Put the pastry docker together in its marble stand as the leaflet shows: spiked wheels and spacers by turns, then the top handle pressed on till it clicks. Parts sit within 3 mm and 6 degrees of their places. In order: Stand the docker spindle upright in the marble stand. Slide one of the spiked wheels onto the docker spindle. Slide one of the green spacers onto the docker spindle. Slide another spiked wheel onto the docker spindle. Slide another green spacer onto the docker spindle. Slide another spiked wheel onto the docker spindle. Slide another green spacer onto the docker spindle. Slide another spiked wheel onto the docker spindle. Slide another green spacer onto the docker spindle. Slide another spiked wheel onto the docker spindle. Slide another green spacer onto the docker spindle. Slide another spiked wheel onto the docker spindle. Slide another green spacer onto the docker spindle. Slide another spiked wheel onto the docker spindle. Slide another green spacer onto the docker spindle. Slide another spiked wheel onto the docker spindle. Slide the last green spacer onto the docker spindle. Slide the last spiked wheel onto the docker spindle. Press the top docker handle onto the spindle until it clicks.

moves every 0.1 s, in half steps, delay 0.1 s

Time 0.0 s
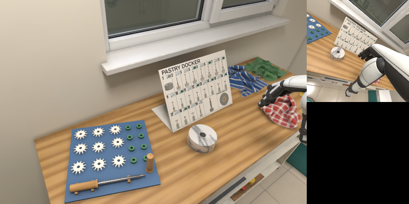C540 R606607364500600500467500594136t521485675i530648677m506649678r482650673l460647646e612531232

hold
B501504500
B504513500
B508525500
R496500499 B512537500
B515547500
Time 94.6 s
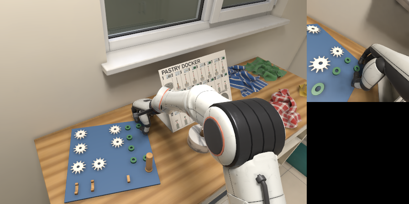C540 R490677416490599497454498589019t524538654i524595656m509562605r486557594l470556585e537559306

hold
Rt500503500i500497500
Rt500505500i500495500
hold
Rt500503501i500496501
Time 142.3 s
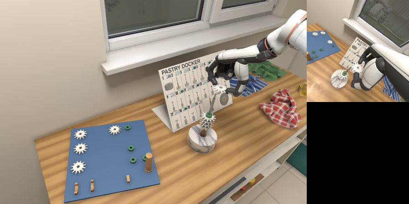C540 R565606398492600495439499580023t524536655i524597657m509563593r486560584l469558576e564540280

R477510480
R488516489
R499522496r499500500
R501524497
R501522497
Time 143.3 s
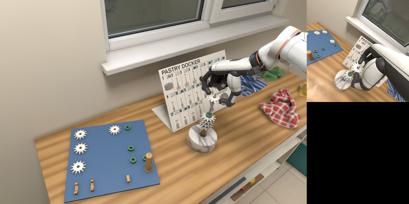C540 R561614395492600496439498580023t523536655i524597657m509563594r485559584l469558576e562538277

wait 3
R499498496
hold
hold
R499498498
hold
R499504498501498502500t501503499i500497499m500500501r500500501l501500501
R500518500497500505500t501501499i500499499m500499505r500500503l501498503
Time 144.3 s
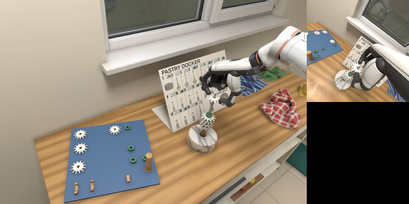C540 R561614395492600496439498580023t523536655i524597657m509563594r485559584l469558576e562538276

R502536499491500511500t500499499i499501499m500500508r500500505l501498504
R504552499489500516500m500500509r500501505l500499503
R504558501487500519500t500499500i500501500m500500506r500501504l500500502
R503554501489500516500t500499500i500501500r500500503l500500502
R502542499492500513500l501500502
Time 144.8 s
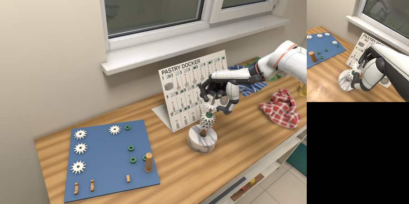C540 R561625395480597488439498579024t524535655i524598656m509562604r486560590l469556581e566542284

R501532497m500500501r500499502l501500502
R499518498t499496503i499504503l501500502
R499506496t496494507i498506507r500499501
R499500496500500500500t496495506r500499501l500500502
Ri499502503r500499501
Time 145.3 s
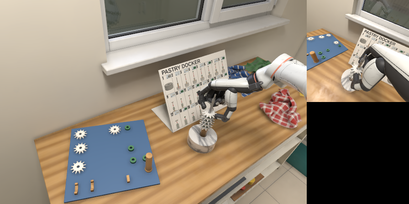C540 R561633395475595484439497579030t522531658i523603660m509562606r486559593l470556584e569545289

Rr500499501
R499498498
Rt502500500
hold
hold
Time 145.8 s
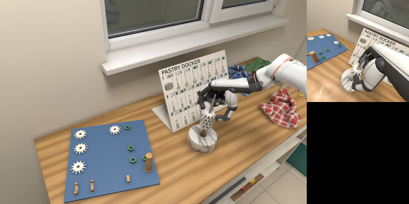C540 R561633395474595484439497579033t521529661i522605663m509562606r486557594l469556585e569545289

R510486505
R522476514
R533474523
R534480527t501502495i501497495
R512478517502496499500t502508493i502492493
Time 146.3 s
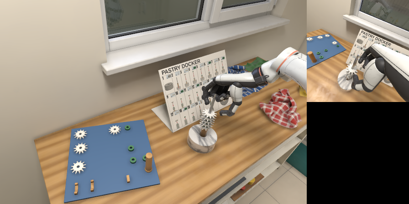C540 R566629399475595484439497579033t522529661i522605663m509562606r486557594l469556585e571547291

R482478502501490497500t500501500i500499500l501500499
R449474485503486495500t500502500i500498500m500500497r500500497l501500498
R426472474503484495500t501500498i501498498m500500499r500499500l501500500
R411466468505482496500i501497496m500500501r500500501
R408468470504480494500t501502497m500500502
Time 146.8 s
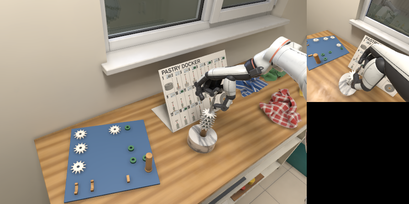C540 R555623397479596483430498572025t523533656i524598657m509562604r486557593l470556584e568547291

R404474471503482495500t500503499i500497500m500500501
R403484473503486497500i500499500
R401498482503490497500t500504499i500497499m500500497r500500497l500500498
R402514491503496495500t500500501i500499500m499500500r500500499l500499500
R405534500503504495500t500501500i500498500m500500499r500500499l500500499
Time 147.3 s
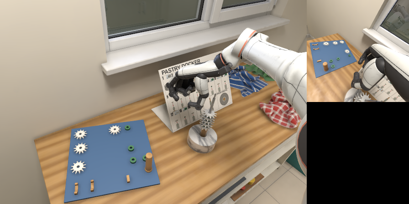C540 R529619391487598484421500562020t523537654i524596656m509562604r486557593l470556584e558541284

R415546509505512496500t501500501i500500501m500500502r500500501l500500501
R425558516506516498500t500501500i500499500m500500501
R431568521504520499500t501504499i501496499m500500498r500501498l501500498
R437572525504524499500t500501500i500499500m500500501r500500501l501500500
R439572527506524498500m500500501
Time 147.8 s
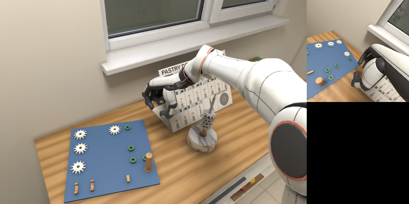C540 R506635395489599487430502571017t524539654i525593656m509562604r486557592l470556583e550541285

R439572527508524497500
R439570527508524497500i500501500
R439572527505524496500
R439574527505522496500
R438570523506518498500
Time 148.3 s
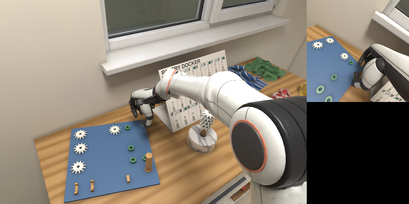C540 R489655403490599492447502585018t524539655i524595656m509562606r486557594l470556585e541546292

R443562519506512498500
R458546512
R473530507504504501500
R488514502
hold
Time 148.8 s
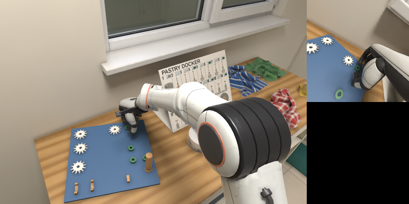C540 R476669407491599495454501589018t524539655i524595656m509562606r486557594l470556585e533553299

hold
hold
hold
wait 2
R504498501
hold
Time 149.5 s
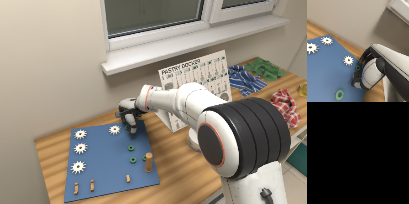C540 R476669407491599495454500589018t524539655i524595656m509562606r486557594l470556585e533553299

R502498499
hold
hold
R502510512
R502522525503500501500
R503528527
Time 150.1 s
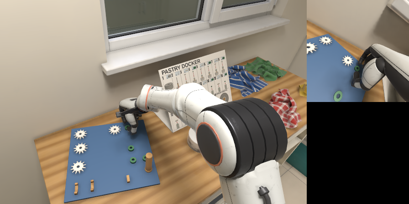C540 R477670409491599496454500589018t524539655i524595656m509562606r486557594l470556585e532554300

R502524518503500503500
R501522510
R503520501
R502512499
hold
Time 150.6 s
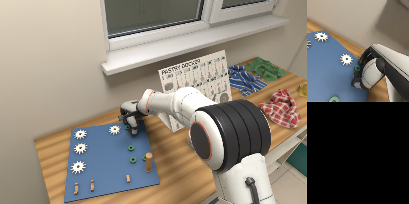C540 R477677413490599497454498589018t524539654i524595656m509562606r486557594l470556585e532560305

hold
Rt500503500i500497500
Rt500505500i500495500
hold
Ri500495500
Ri500495500
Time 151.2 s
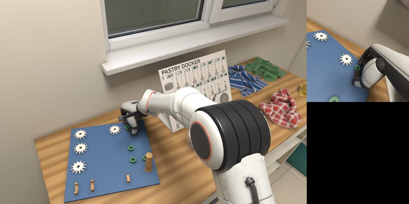C540 R477677413490599497454498589011t524543654i524591656m509561605r486557594l470556585e532560305

Rt500501500
Rt500502500i500495500
Rt500499500i500499500
Rt500501500i500498499m500500499r500500498l500500499
Rt501503499i501496498m500499495r500500496l500500496
Rr500500496l501500496
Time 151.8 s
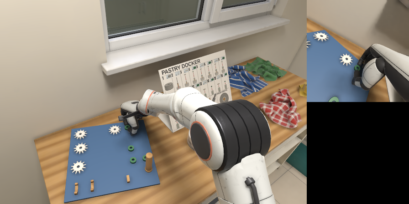C540 R477677413490599497454498589009t524544654i525587657m509561605r486557593l470556584e532560305

Rt501504499i501495499m500500495r500500496l501501496
Rt500504499m500500495r500500496l501501496
Rt500505499r500500496
Rm500500496r500501496l500501497
R501496497m500500496r500501496l500501497
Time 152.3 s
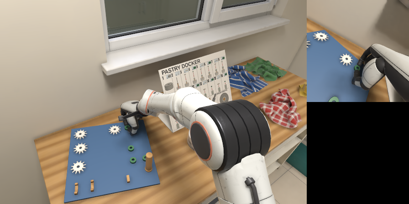C540 R477677413490599497454498589007t525545654i525586657m509561597r486557586l470557578e532560305

R501484497
R503466497m500501496r499501496l500501497
R512444492
R522432482
R532428464m500502498r500502498l500501498
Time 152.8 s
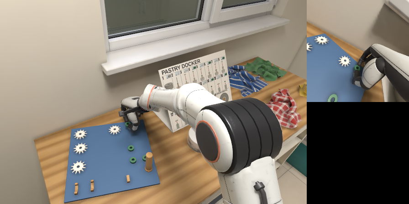C540 R479667411489599498454497589008t524545655i525586657m509562591r486558581l469558573e534554300

R544432443
R551434437497500499500
R554434442r499502499
R559432455
R567428467
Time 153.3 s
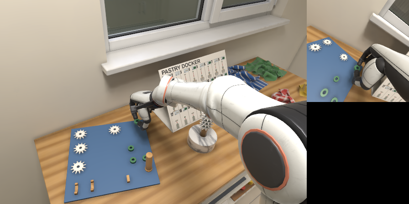C540 R491650398489599498455497589008t524545655i525586657m509564589r486560579l469559572e541542285

R571426485
R574426501496498499500
R575428511
R574428513
R573428516
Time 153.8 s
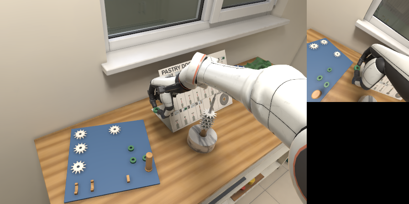C540 R513628397489599497454498589008t524545655i525586657m509564589r485561579l469559572e550536273

R575426515497500499500
R577426515
R577426515
R580434513
R587446507498500501500
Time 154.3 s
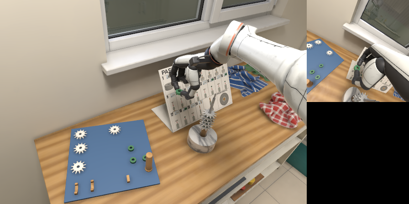C540 R531611401490599496454499589008t524545655i525586657m509564589r485561579l469559572e553536273

R594466498
R597486489
R596498485
R589504483
R567504486
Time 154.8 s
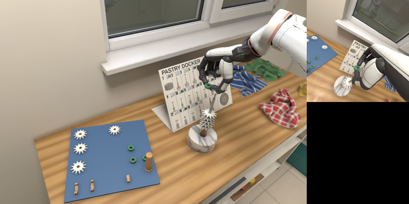C540 R557605400489599496454499589008t524545655i525586657m509564589r485561579l469559572e560537275

R543502490
R522500495
hold
hold
R497498497499500498500
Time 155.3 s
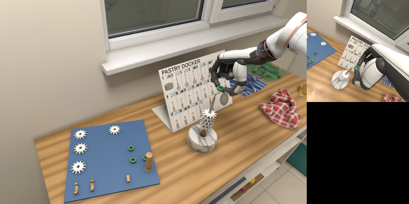C540 R565606398489599495454499589008t524545655i525586657m509564589r485561579l469559572e563537275

hold
hold
R501498497
hold
hold
R499498496
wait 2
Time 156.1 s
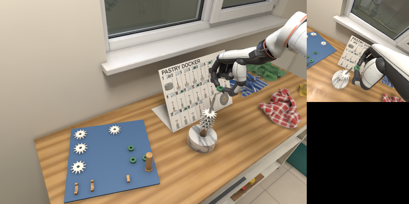C540 R565606398490599495454500589008t524545655i525586657m509564589r485561579l469559572e562537275

hold
R487502492498500501500
R477506487496500499500
R482512489
R492518494
R497524499
